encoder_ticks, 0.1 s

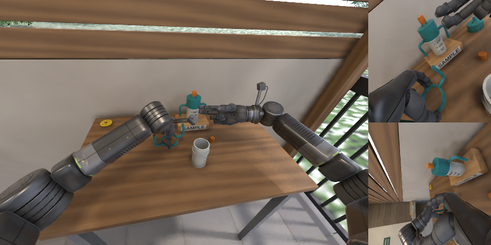R joints 51 64 -34 88 147 -57 52, 533 -258 213, -13 95 28, 80 27 -53, 80, tips 15 -1 124, 24 94 125, 6 94 125, -10 40 66, -21 39 60. L joints 80 1 -67 80 37 -82 54, 576 -121 60, 2 -7 -100, -96 28 -4, 61, tips 15 -7 125, 24 -83 126, 6 -83 125, -9 -40 59, -21 -40 54. Torso joints 190. Camera 157 -31 485, 74 -26 -62, -30 -95 4
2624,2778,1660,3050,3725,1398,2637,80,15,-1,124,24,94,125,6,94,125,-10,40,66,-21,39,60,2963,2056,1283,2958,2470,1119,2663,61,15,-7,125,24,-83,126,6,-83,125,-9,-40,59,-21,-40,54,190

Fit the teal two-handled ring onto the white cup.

2624,2778,1660,3050,3725,1398,2637,80,15,-1,124,24,93,125,6,93,125,-10,40,66,-21,39,60,2943,2100,1327,3055,2450,1132,2724,47,16,-24,124,24,-75,125,6,-75,124,-10,-41,57,-21,-40,53,190
